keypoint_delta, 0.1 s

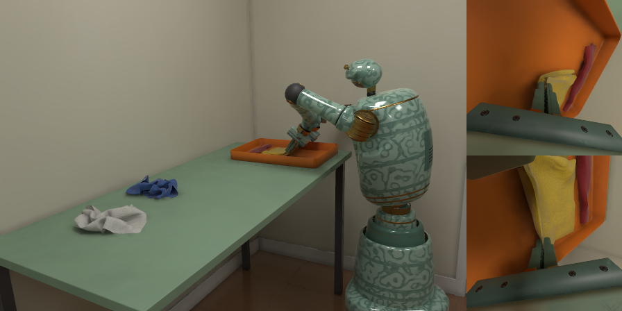R 334 508 2214, -52 79 33, -67 -61 41, 3. L 263 507 2100, -52 79 32, -68 -61 41, 3. Base. Camera 548, -1 24 97, 100 5 0

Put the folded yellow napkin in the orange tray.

R510506493504504499497499503 L509507494497498502503504498 B500500500
